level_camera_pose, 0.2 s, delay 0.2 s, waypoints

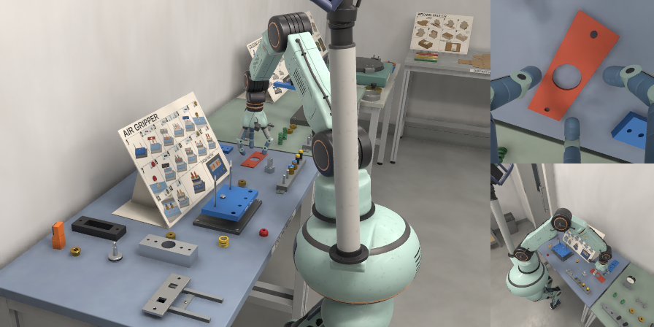R 51 727 1751, 0 100 -2, -91 1 40, 68, tips 0 -42 147, 36 21 146, -36 21 146. Base. Camera 768, 1 41 91, 100 -3 0
R513682688500600498409501540068t500500500i500500500m500500500 B500500500

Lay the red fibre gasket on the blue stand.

R513683688500600499409501541068 B501500500
